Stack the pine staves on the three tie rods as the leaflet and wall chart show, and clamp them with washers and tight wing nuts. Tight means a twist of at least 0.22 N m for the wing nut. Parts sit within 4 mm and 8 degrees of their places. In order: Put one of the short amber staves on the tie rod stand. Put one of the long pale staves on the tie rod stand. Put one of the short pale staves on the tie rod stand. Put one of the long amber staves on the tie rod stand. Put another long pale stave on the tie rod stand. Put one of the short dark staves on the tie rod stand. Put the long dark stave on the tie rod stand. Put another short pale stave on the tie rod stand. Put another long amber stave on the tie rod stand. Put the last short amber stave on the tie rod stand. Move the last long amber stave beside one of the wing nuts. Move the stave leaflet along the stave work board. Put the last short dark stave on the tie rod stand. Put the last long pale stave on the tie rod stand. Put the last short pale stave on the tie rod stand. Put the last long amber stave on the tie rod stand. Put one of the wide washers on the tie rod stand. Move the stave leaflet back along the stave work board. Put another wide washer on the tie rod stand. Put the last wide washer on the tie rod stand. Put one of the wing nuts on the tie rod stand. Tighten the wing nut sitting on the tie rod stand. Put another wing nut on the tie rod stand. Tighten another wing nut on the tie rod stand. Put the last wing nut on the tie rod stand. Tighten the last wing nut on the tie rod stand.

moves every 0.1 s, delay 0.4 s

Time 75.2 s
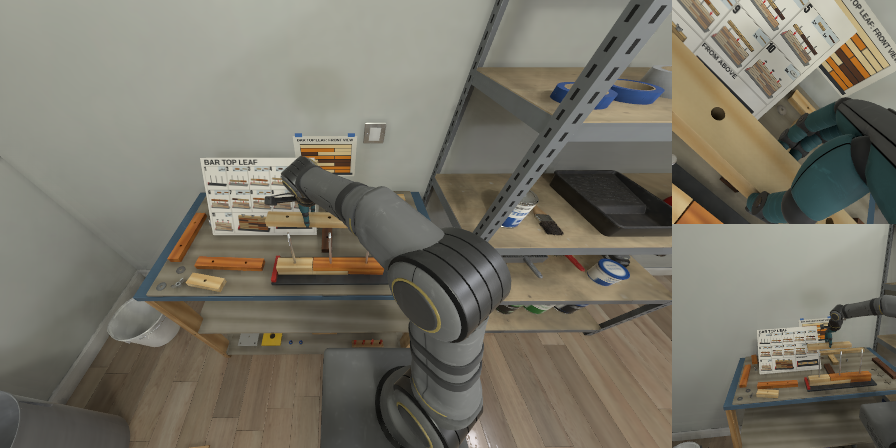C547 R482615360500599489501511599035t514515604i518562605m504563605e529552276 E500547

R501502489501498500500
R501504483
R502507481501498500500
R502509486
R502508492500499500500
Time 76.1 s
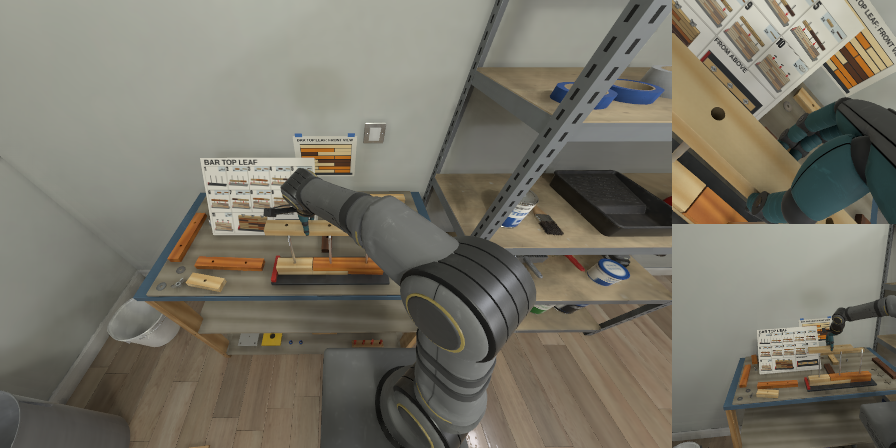C547 R482618354500600490499510600035t514515604i518562605m504563605e531550272 E500547

R501505500
hold
hold
hold
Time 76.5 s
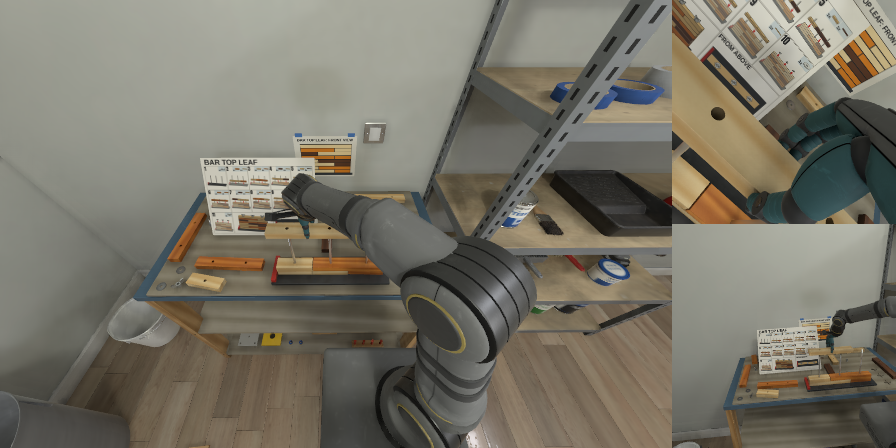C547 R482620353500600490498510599035t514515604i518562605m504563605e531551272 E500547

R501503501
R501506501
R501509501
R501509500
R501509500
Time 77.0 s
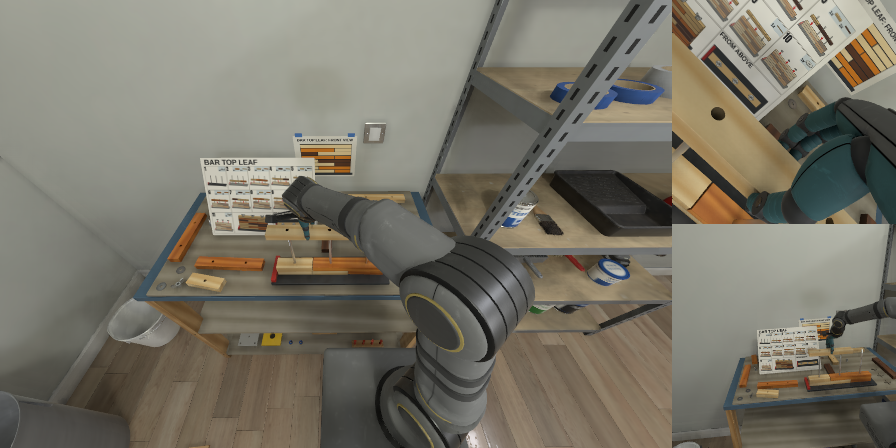C547 R482621353500600490498510599035t514515604i518562605m504563605e531551272 E500547

R501509500
hold
hold
hold
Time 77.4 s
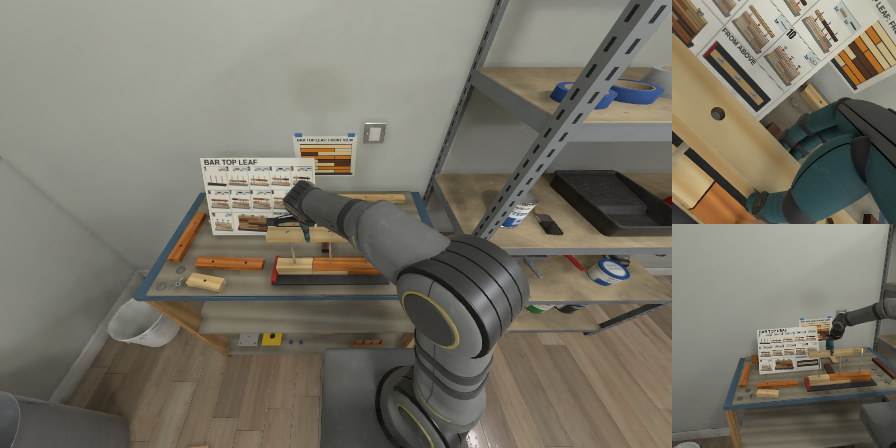C547 R482624353500599490498510599035t514515604i518562605m504563605e531551273 E500547

hold
R501508501
R501518501
R501533500
R501543500
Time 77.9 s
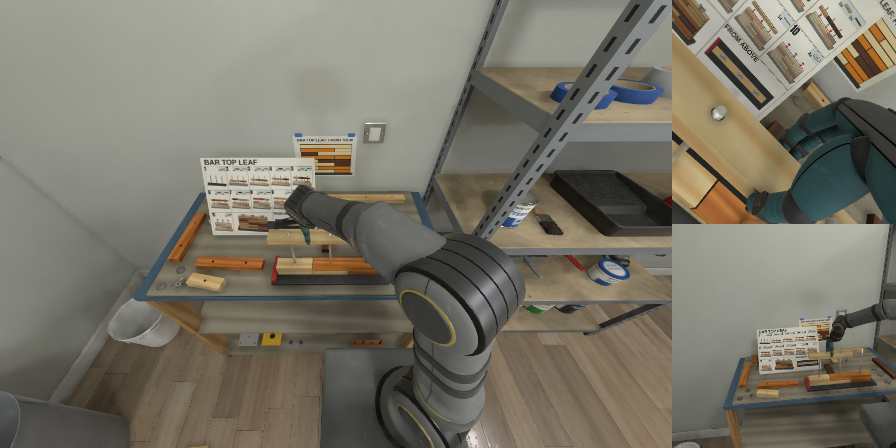C547 R482626353500600490498510599035t514515604i518562605m504563605e530551273 E500547

R501550500
R501550501
R501541500
R500529500500500500500
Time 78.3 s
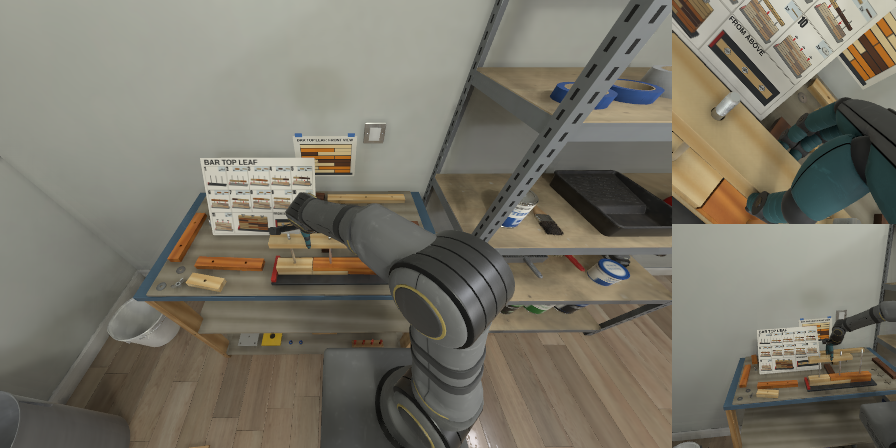C547 R482633354500599490498510599035t514515604i518562605m504563605e529552275 E500547

R500520500
R500515500
R500514500
R501514500
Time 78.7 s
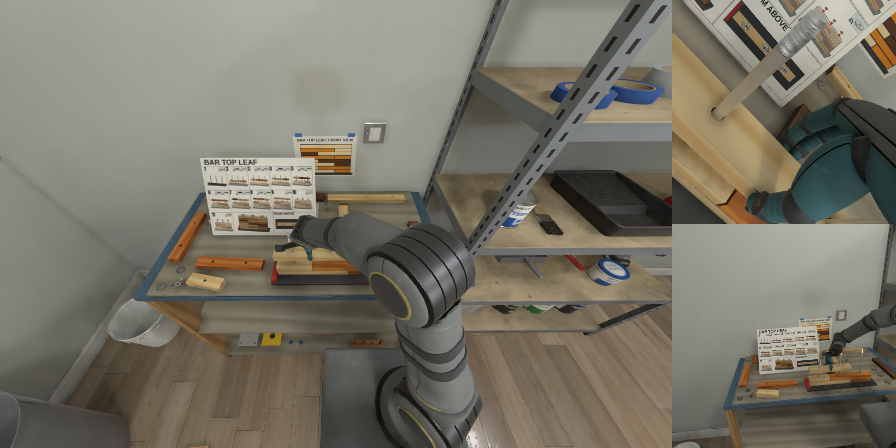C547 R482650353501599490498510599035t514515604i518562605m504563605e523555280 E500547

R500512500
R500510500
R499506500
hold
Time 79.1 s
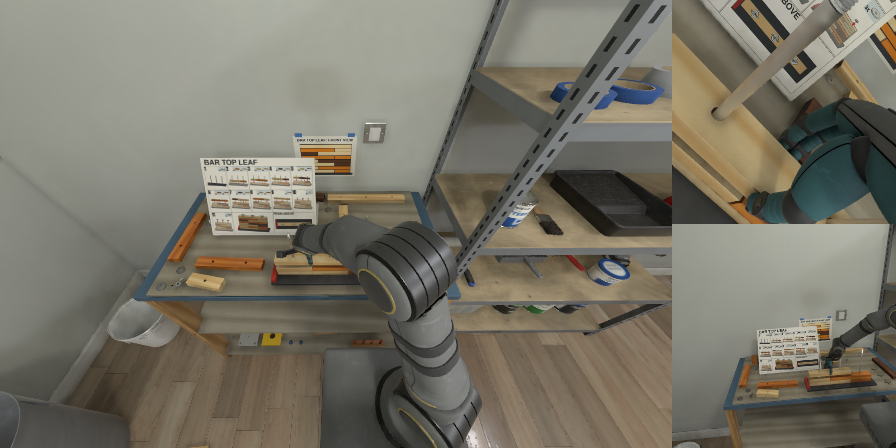C547 R482655353501599490498510599035t514515604i518562605m504563605e520557282 E500547

hold
hold
Rt500512498i499492499m500495499
R500500500t500501500i500500501m500500501
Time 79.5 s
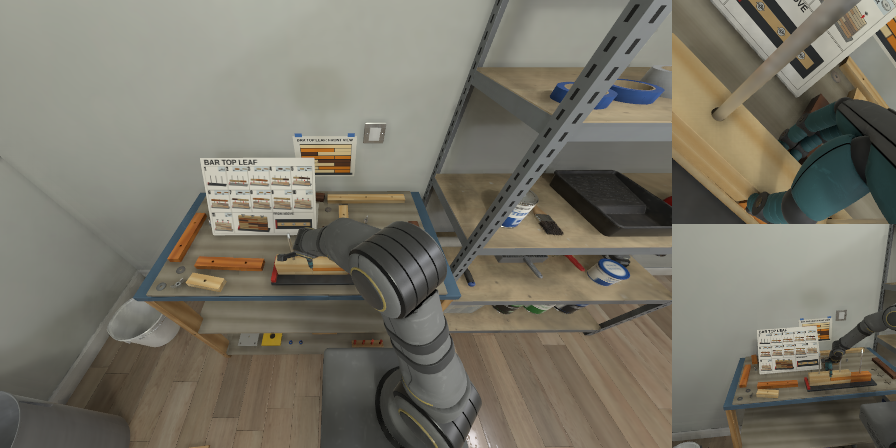C547 R481658354501599490498510599035t514515604i518562605m504563605e519558283 E500547

Rt500499500i500501500m500501500
Rt501499500i501502500m500502500
Rt501498500i500502499m500502499
Rt501498500i500502500m500503500
Rt500492500i500507500m500508500
Rt499493500i500507500m500507500
R501499501t499495500
hold
R501497501
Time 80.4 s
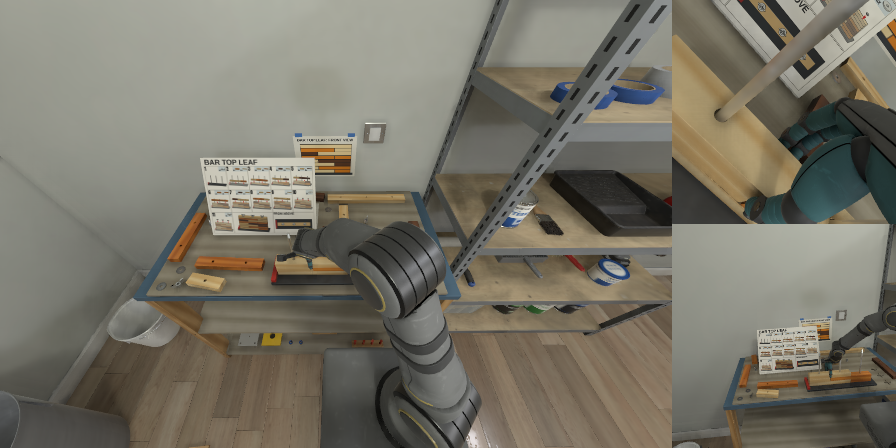C547 R481658353501599490498510599042t514512604i518566606m504567606e519558283 E500547

R501487500
R501474501500502500500
R502458501500510502500
R503447503499519504500
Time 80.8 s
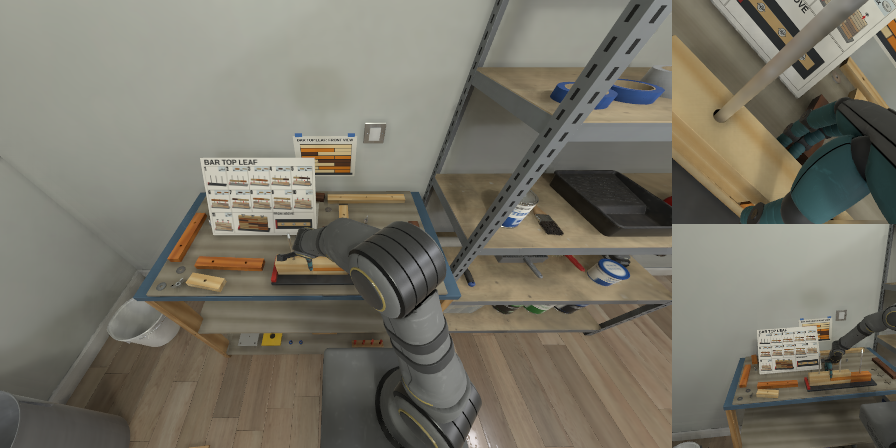C547 R481658353501599490498510599054t513506605i518572606m504573605e519558283 E500547

R504444506499527506500
R506448511499532507500
R509464520500534507500
R513480530500534507500
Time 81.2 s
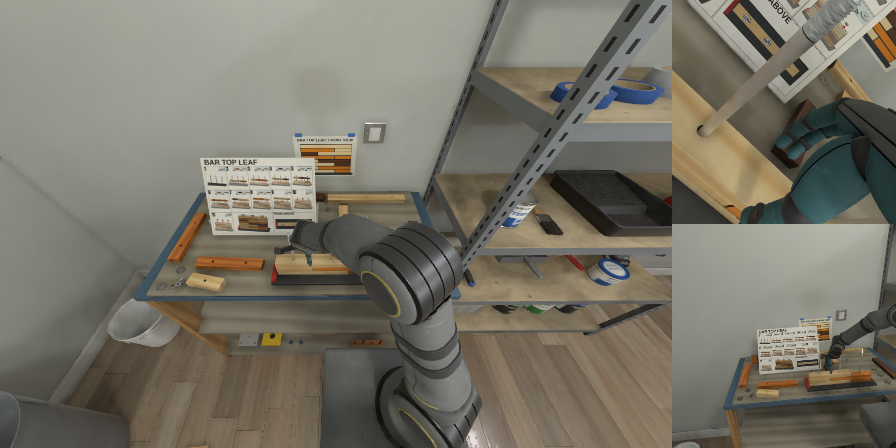C547 R481649354499600490504510599055t513506605i518572605m504573605e522556281 E500547

R515496537501534506500
R515503541502534506500
R515503541503534506500
R514502541504534506500
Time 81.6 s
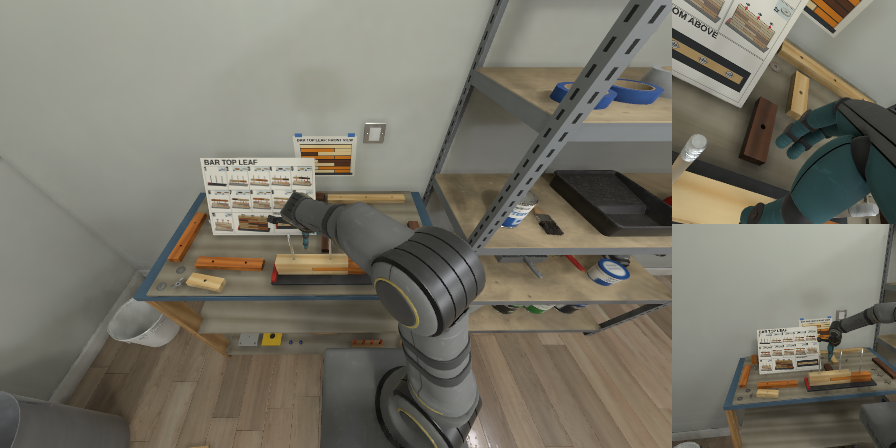C547 R483633358488599492538512592055t513506605i518572605m504573605e525553278 E500547

R513506538504534506500
R512515534505534505500
R509529526505534505500
R507539518506534504500
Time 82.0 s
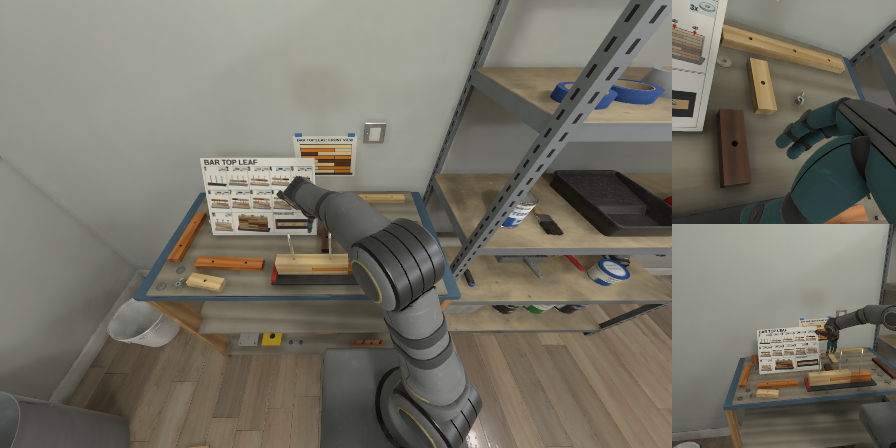C547 R488633373478598502573515567055t513506605i518572605m504573605e518560288 E500547

R504549511506534504500
R503553506507532503500
R501551503505526502500
R501543501504519501500
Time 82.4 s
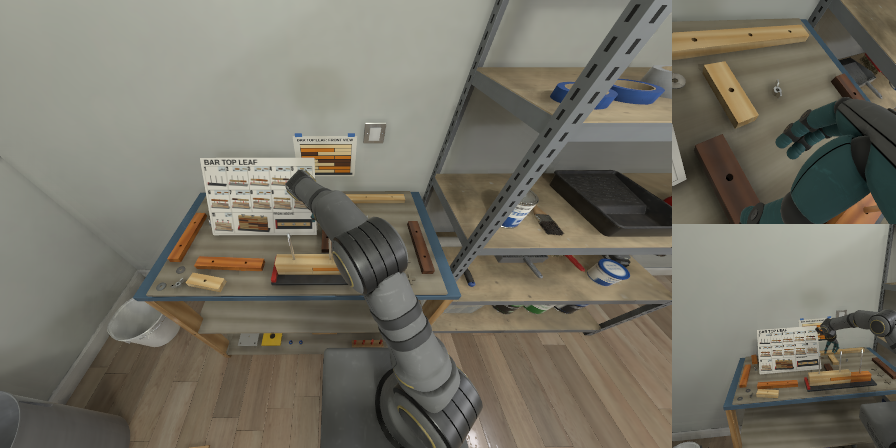C547 R490639383476596514590517539055t513506605i518572605m504573605e514567294 E500547

R501528500
hold
hold
hold
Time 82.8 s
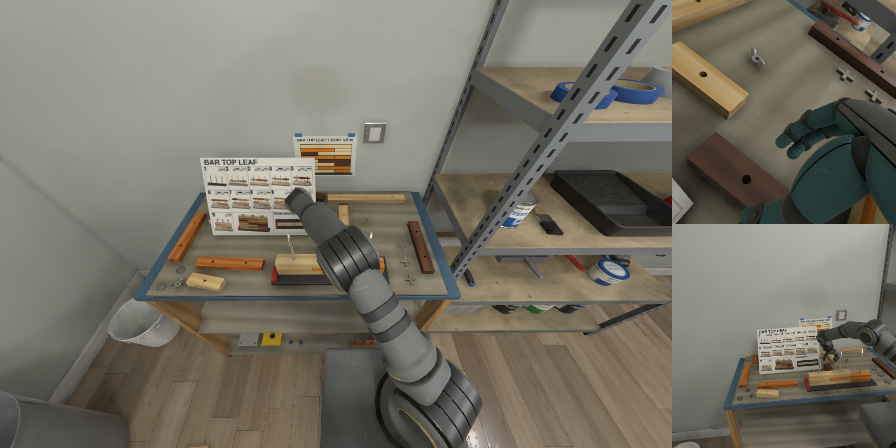C547 R491656385480594528598519507055t513506605i518572605m504573605e507578301 E500547

hold
R503507500500501500500
R505514501
R506522501
R505523501
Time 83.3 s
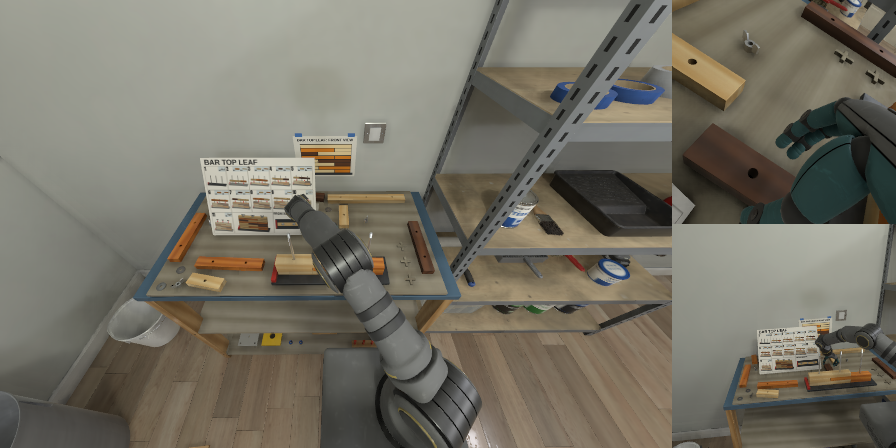C547 R491661385482593531598519501055t513506605i518572605m504573605e505583302 E500547

R503522500
R502518500
R501511500
hold
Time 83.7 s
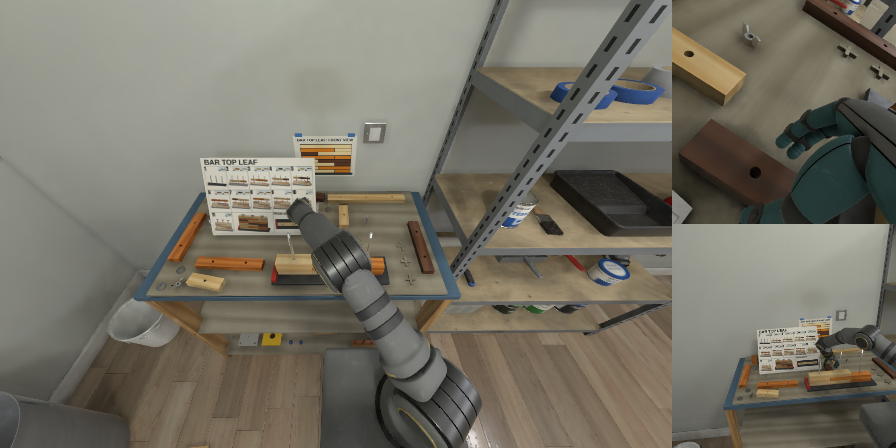C547 R492666386482593531598519500055t513506605i518572605m504573605e504585303 E500547

R500502500
hold
hold
Rt500504500i499498500m499497501
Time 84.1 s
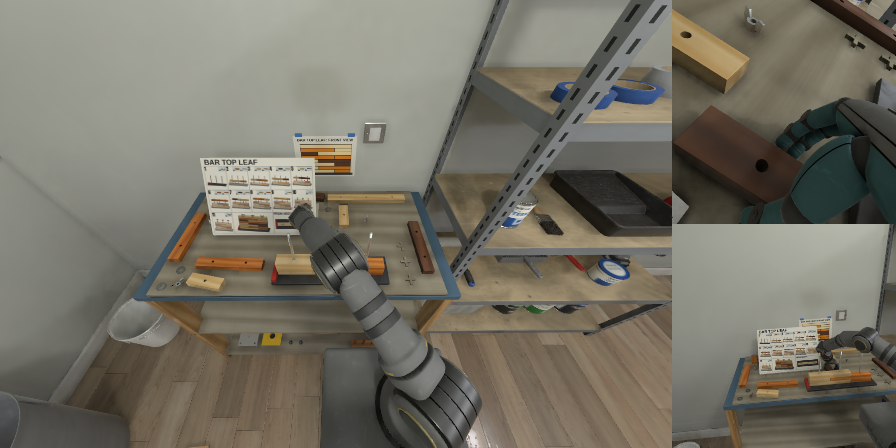C547 R493671386482594531598518500054t513506605i518572605m504572605e503588305 E500547

Rt500509500i499492500m499492500
Rt500513500i500488500m500488500
Rt500512500i500488500m500488500
Rt500507500i500488500m500491501
Rt500507499i500497499m500499500
Rt501516497i500493498m500498499
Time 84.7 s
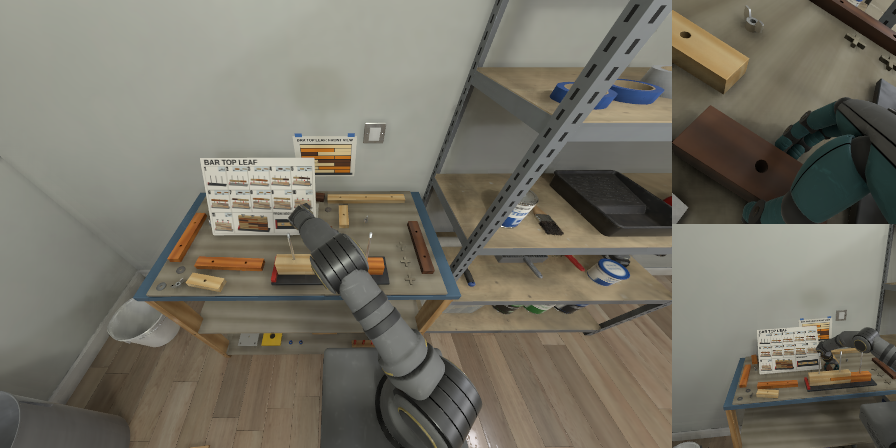C547 R493671386483594531598518500045t513511605i517568606m503568605e503588305 E500547

Rt502524494i499490497m500496498
R501500500500500501500i499488497m500495498
R501497500t502524494i499485496m500491498
R501493500t501523494
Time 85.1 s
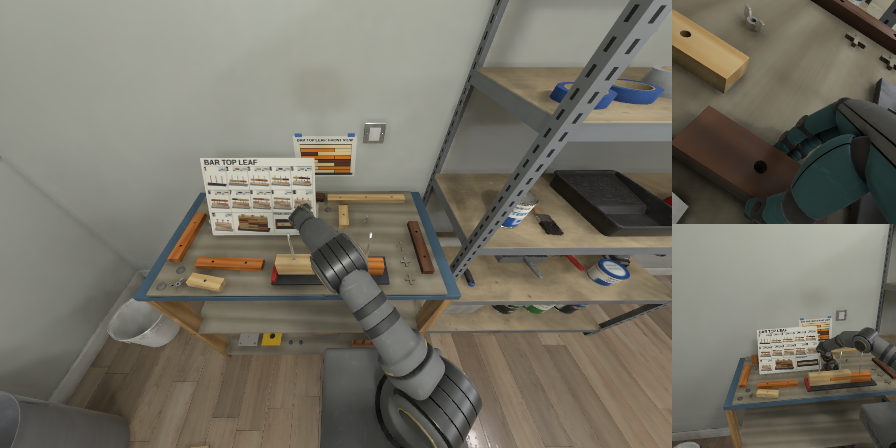C547 R493671386482594531598518500037t513513605i518562606m504563606e503588305 E500547

R501486500t501519495i500486497m500492498
R501480500t500516497i500489498m500493499
R501477500
R501477500
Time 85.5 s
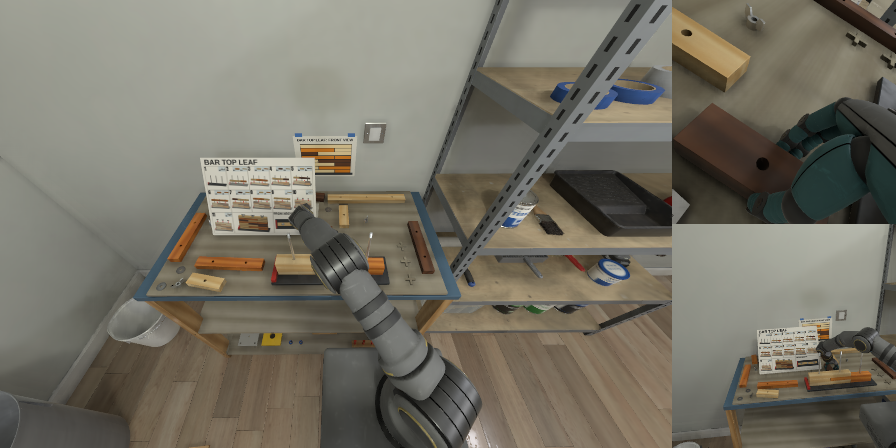C547 R493671386482593531598519500035t513515605i517563605m503564605e504587304 E500547

R501483500m500493498
hold
hold
hold
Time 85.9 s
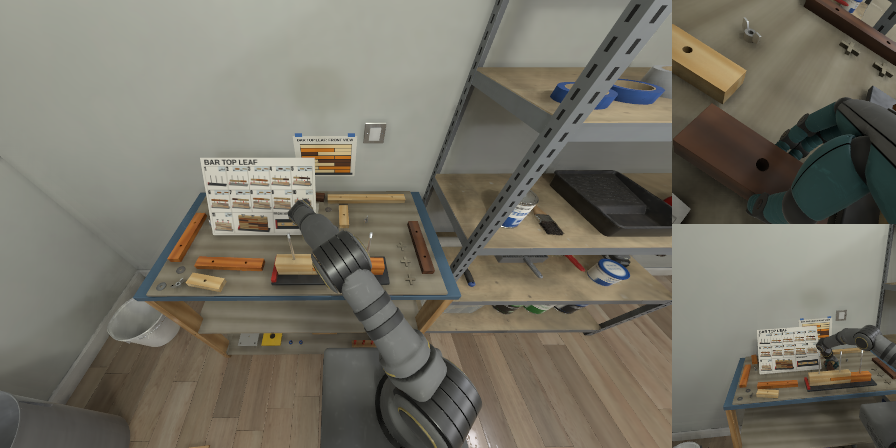C547 R493665386482593531598519500036t513515605i518562605m503564606e504585304 E500547

hold
R506488497500495500500
R513476494500489500500
R521460490500480500500
R527452487500474500500t502520496i500488498
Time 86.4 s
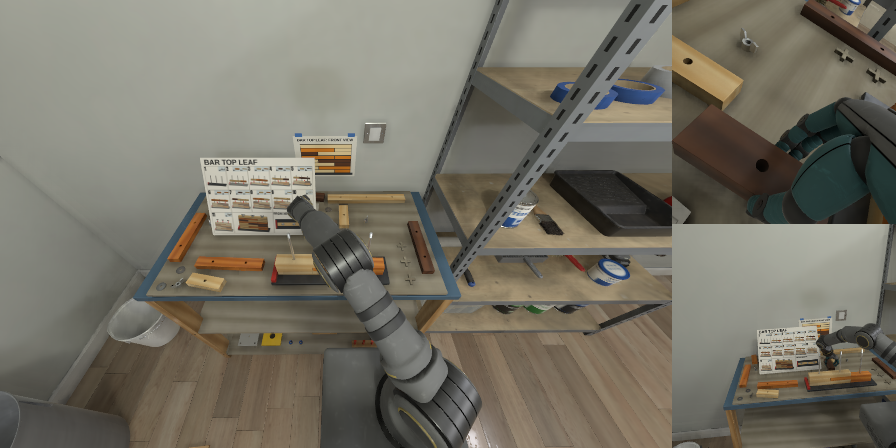C547 R493662386482593531598519500036t513514605i517562605m503563605e505583303 E500547

R529448485500469499500t502522495i500487497m500492498
R530449484500467499500t502524494i500486497
R529451484500465499500
R529453485500465499500
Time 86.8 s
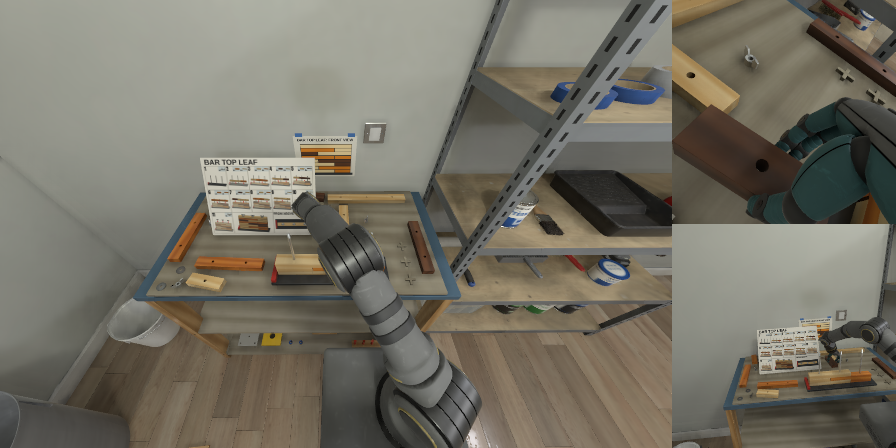C547 R497654383478593528597519514036t513514605i517562605m503563605e508576299 E500547

R528455485501465499500m501491497
R528456485500465499500
R528457484500465500500
R529457483500465500500
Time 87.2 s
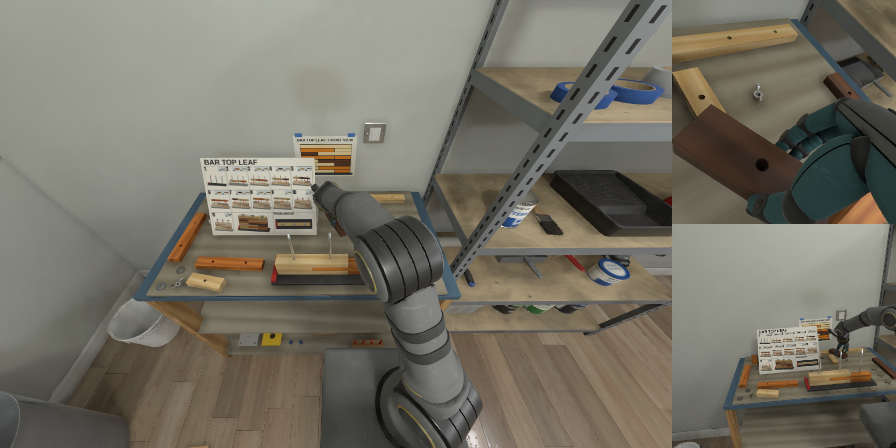C547 R506637378469593518585518550035t513515605i518562606m503563605e520559288 E500547

R530457482501465500500
R532458480501465499500
R535467477501465499500
R537480476500466500500
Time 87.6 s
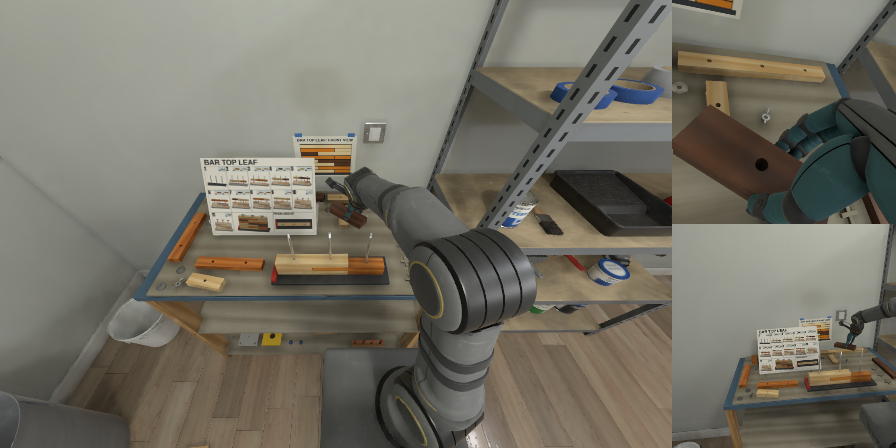C547 R515623372465594505559517579035t513515605i518562606m504563605e534551276 E500547

R529502481500472500500
R518518489500478500500
R508521495500487500500
R503513499
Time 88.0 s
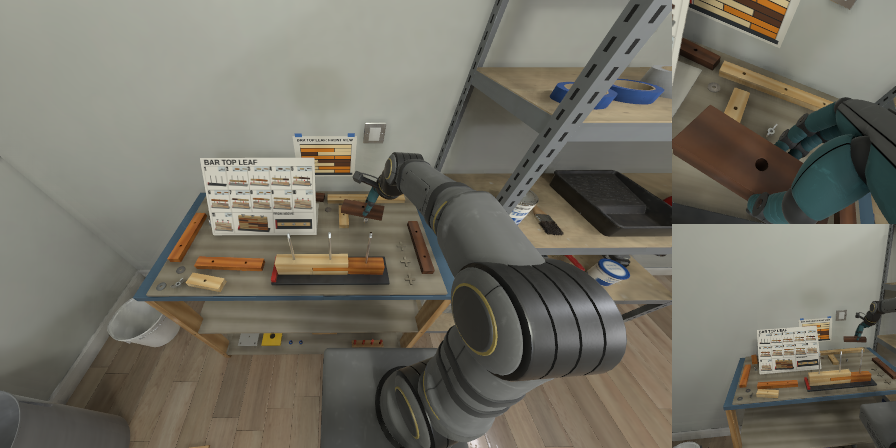C547 R525610365467594493524516596035t513515605i518562606m504563605e541549267 E500547

Rt501517497i499490498m500494499
hold
hold
R498502492501500500500m500493498
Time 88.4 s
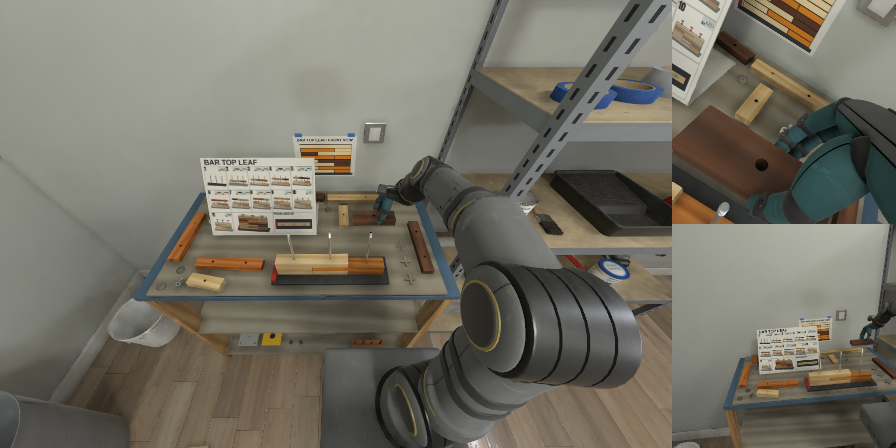C547 R531614361469594485500515599035t513515605i518562606m504563605e542549265 E500547

R497503485
R495506480502500501500
R496508482
R497508489
